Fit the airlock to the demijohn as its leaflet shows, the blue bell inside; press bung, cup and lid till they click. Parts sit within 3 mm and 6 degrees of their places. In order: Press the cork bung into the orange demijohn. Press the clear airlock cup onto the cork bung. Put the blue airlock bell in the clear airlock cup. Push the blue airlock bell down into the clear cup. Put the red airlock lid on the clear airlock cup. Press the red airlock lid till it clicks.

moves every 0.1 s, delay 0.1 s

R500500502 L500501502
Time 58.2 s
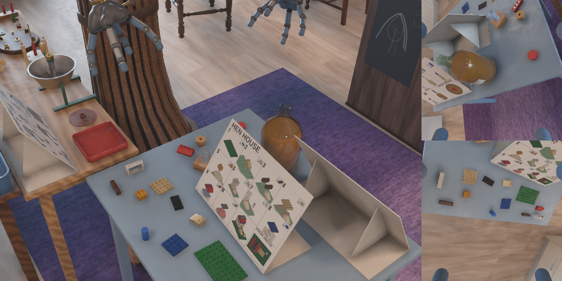C540 R434691574535590475509470405195t500390679i609500679m500609679r391500679e310627623 L563718678463561430416511554196t500610679i610500679m500390679r390500679e496689772

R501500502498500500500t500506500i494500500m500494500r506500500
R503501503495501500500t500512500i489500500m500489500r511500500
R504501504491502500500t500511500i489500500m500489500r511500500
R505500505488502500500t500508500i489500500m500489500r511500500
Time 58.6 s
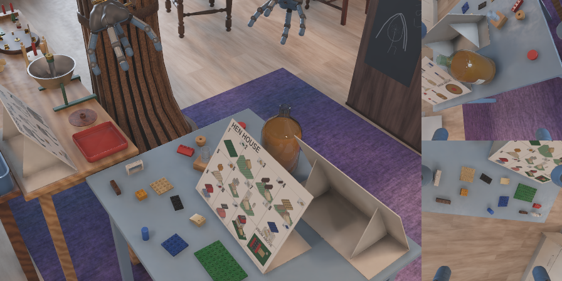C540 R435691574534588468508463407178t500401679i599500679m500599679r401500679e310630624 L563718678463561430416511554196t500610679i610500679m500390679r390500679e496689772

R505501506486502500500t500505500i489500500m500489500r511500500
R506502506483503500500t500505500i489500500m500489500r511500500
R507502505482503500500t500506500i489500500m500489500r511500500
R508503504481503499500t500507500i489500500m500489500r511500500
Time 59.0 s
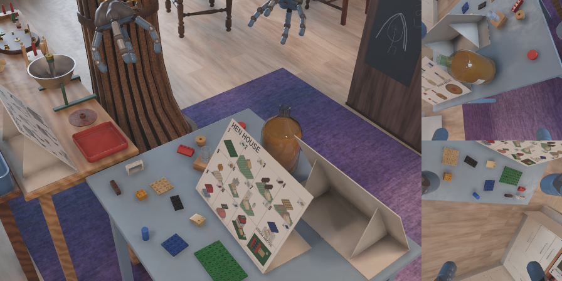C540 R437691575533578447505443418157t500409679i585500679m500585679r415500679e311638630 L563718678463561430416511554196t500610679i610500679m500390679r390500679e496689772

R511508501484502499500t500508500i489500500m500489500r511500500e510521509
R517515495489500499500t500508500i489500500m500489500r511500500
R516518491494499499500t500509500i489500500m500489500r511500500
R509516491497499500500t500509500i488500500m500488500r512500500
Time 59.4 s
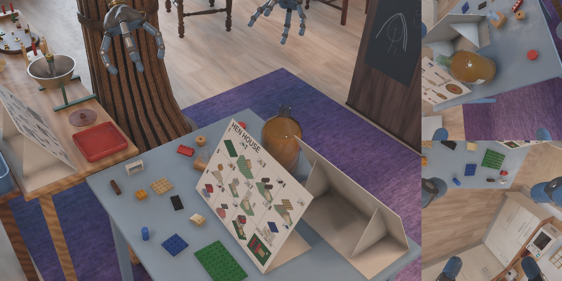C540 R444696572534568434503430429133t500419679i572500679m500572679r428500679e317647632 L563718678463561430416511554196t500610679i610500679m500390679r390500679e496689772

R503510495t500509500i488500500m500488500r512500500
R500504499t500509500i488500500m500488500r512500500
Rt500511500i488500500m500488500r512500500
Rt500512500i487500500m500487500r513500500
